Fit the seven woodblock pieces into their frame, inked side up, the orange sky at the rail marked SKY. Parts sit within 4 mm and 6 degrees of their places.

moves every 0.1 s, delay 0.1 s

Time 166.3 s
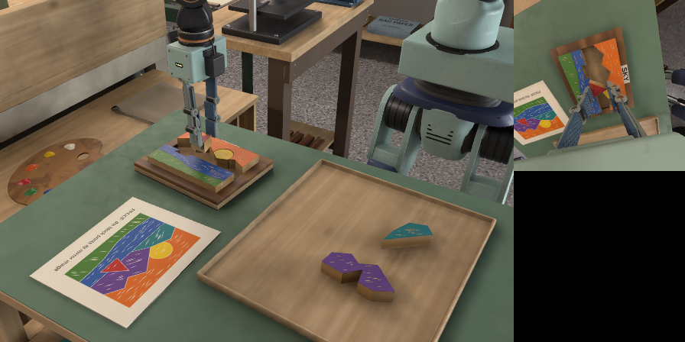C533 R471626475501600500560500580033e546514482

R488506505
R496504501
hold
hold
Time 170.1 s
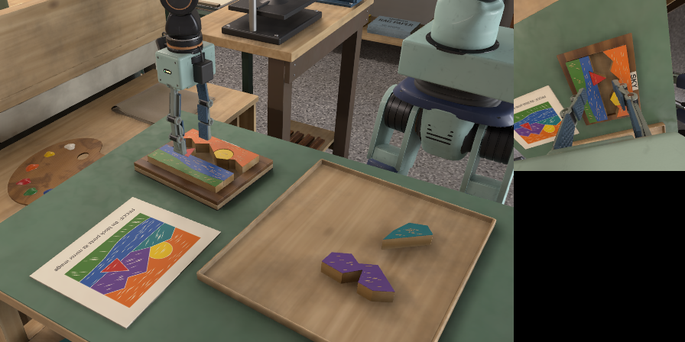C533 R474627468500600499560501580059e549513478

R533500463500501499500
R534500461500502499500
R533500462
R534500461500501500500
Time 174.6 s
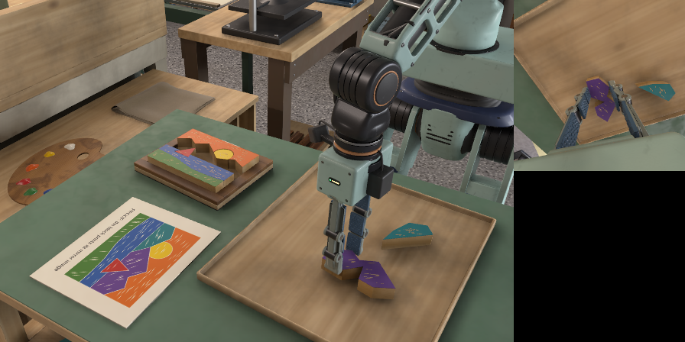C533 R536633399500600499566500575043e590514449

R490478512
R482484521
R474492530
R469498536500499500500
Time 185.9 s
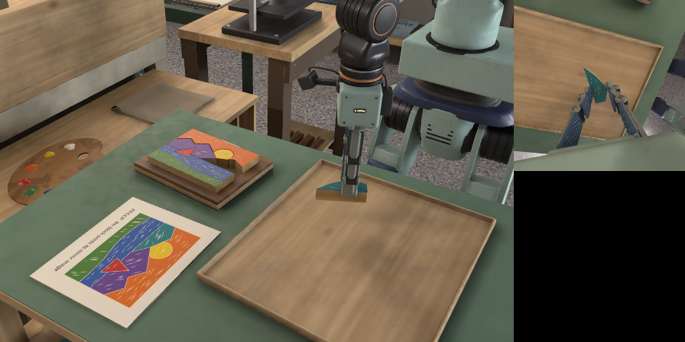C533 R536625435501600500515500599033e586492470

R454500528500513501500
R453500528500513501500
R453500527500513500500
R453500528500513500500
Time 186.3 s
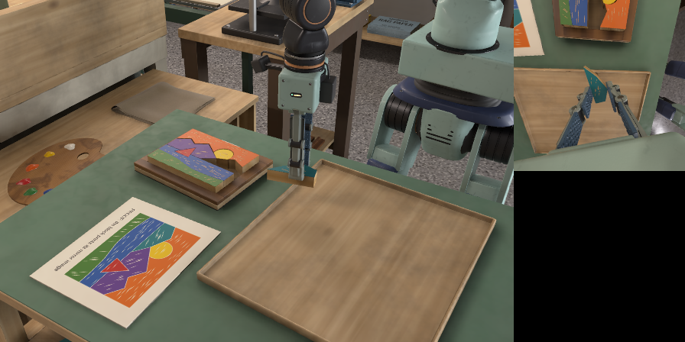C533 R513625449501600500537500593033e575496472

R454500528500513501500
R455501527500512501500
R456503526500512501500
R462505523500511501500
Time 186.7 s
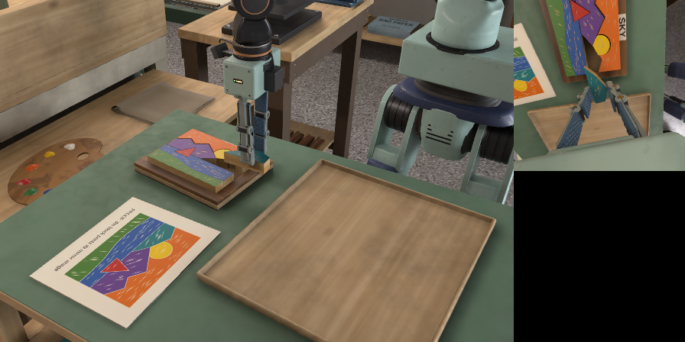C533 R493626461500600500554500584033e563502474

R472506517500508501500
R484506509500504501500
R493505504
hold
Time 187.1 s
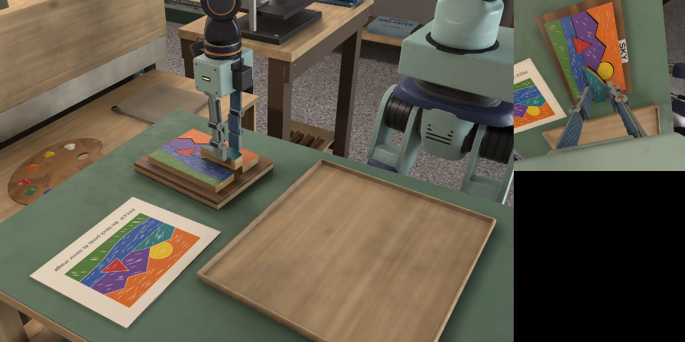C533 R487628464500600500558500581033e557507475

hold
hold
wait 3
R500500500500500499500
hold
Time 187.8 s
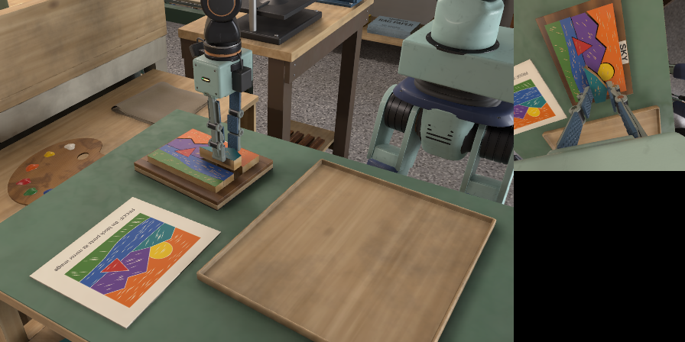C533 R487628464500600500558500581033e557507475

R500501500
hold
hold
hold
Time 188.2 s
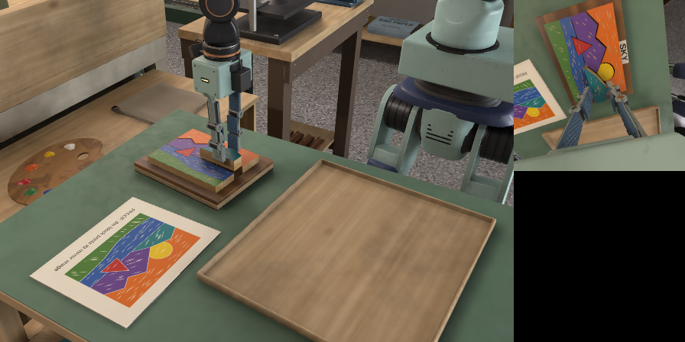C533 R487628464500600500558500581033e557507475

R500502500499501500500
R500504500499501501500
R500505500e501502497
R500504500e501503496
R500503500
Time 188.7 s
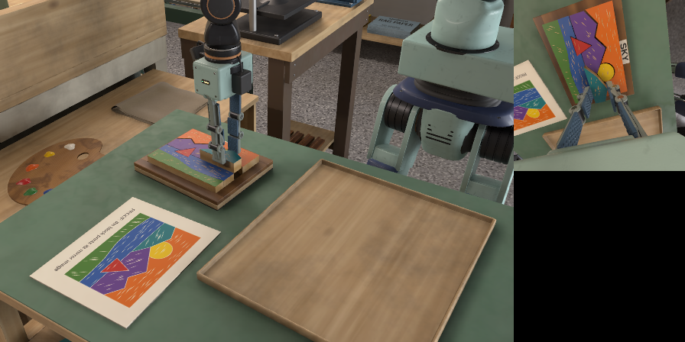C533 R487630464500600499559501581033e557508475

R500504500
R500504499
R500504500
R500504500
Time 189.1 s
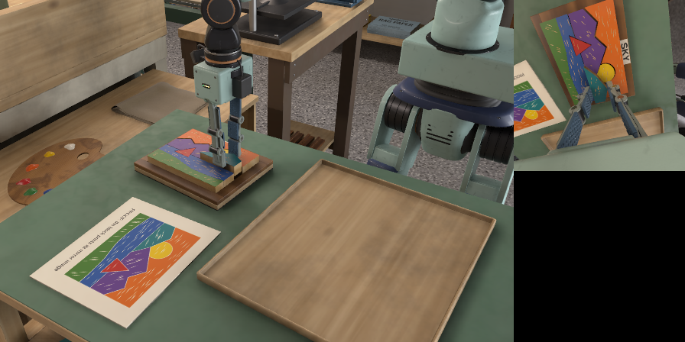C533 R487632464500600499559501581033e556509474

R500505500
R500505500
R500504500
R500500500
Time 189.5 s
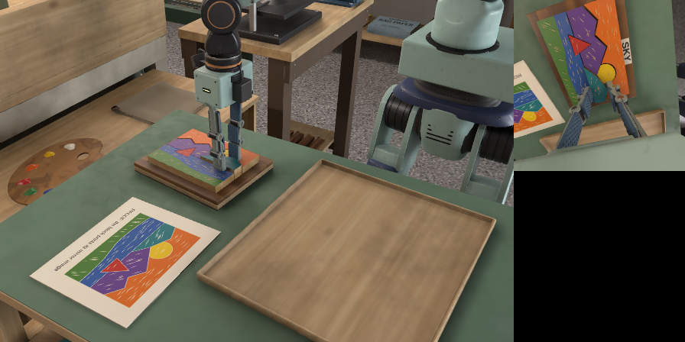C533 R487633464500600499559501581033e556510474

hold
hold
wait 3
R500500500500500500538
hold
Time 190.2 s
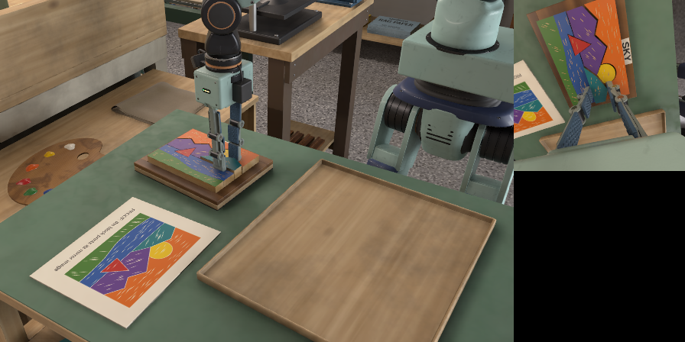C533 R487633464500600499559501581035e556509474

hold
hold
hold
hold
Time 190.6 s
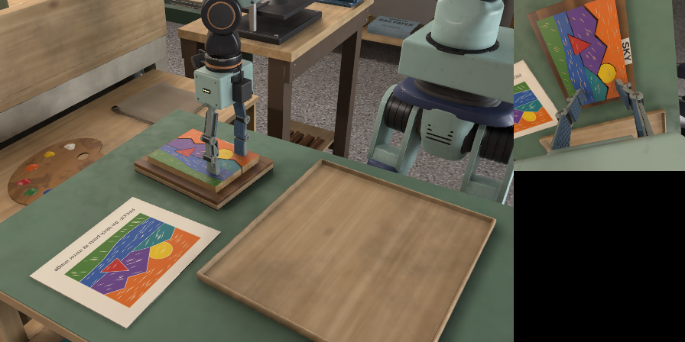C533 R487633464500600499559501581072e556510474

hold
R500495500
R500487500
R504476502
R510466505
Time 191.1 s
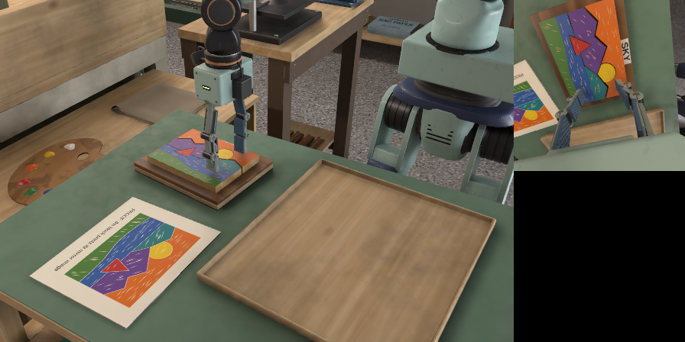C533 R487630464500600499559501581072e558506475

R518460508
R524460511
R523468510
R515478507
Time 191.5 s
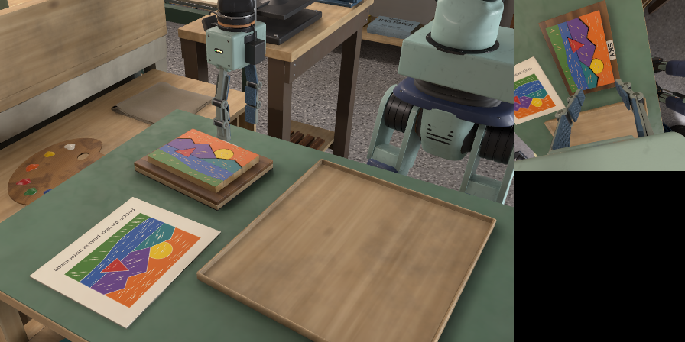C533 R496613468499600498559502581072e569493481

R507489503
hold
hold
hold
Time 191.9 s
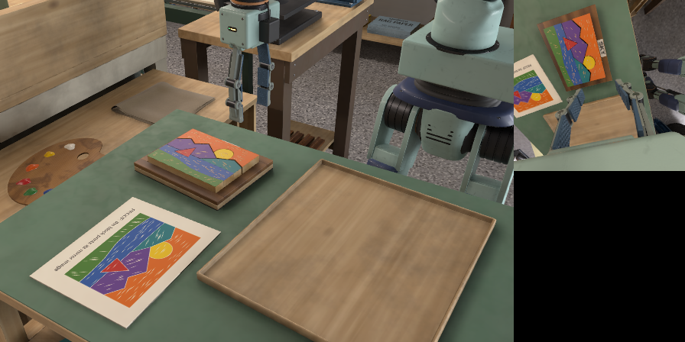C533 R498608470499600499559501581072e572491482

hold
hold
hold
hold
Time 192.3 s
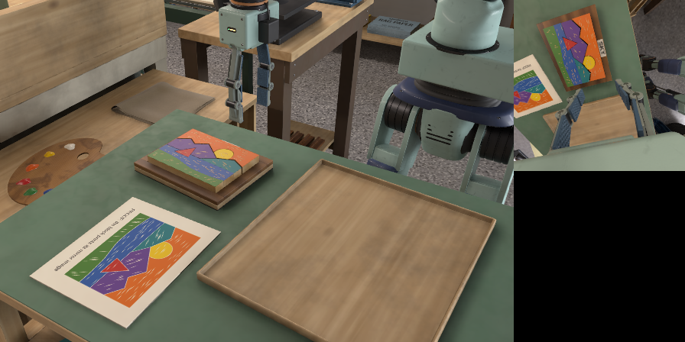C533 R498608470500600499559501581072e571491482

hold
hold
hold
hold
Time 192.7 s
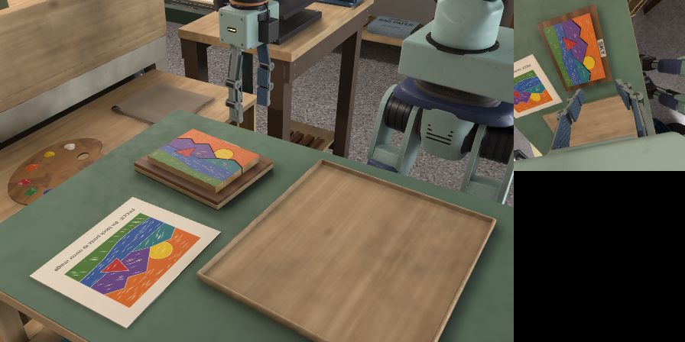C533 R498608470500600499559501581072e571491482

done
